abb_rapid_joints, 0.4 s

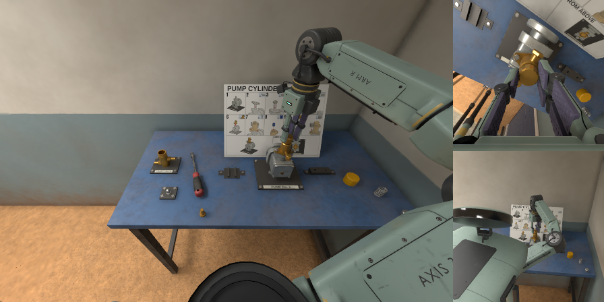R joints 59 114 -77 97 -64 99 -5, 704 -42 200, 0 0 -100, 74 -67 0, 28. Torso joints 598. Base. Camera 235 25 532, 70 21 -69, 29 -96 0
MoveAbsJ [58.7,114.4,-76.7,96.6,-63.9,99.1,-5.0], vmax, fine, tool0;
g_MoveTo 28.3;
Set_torso [598.0];
Set_base [0.0,0.0,0.0];

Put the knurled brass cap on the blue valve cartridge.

MoveAbsJ [58.8,115.1,-77.3,96.5,-63.4,98.6,48.9], vmax, fine, tool0;
g_MoveTo 19.6;
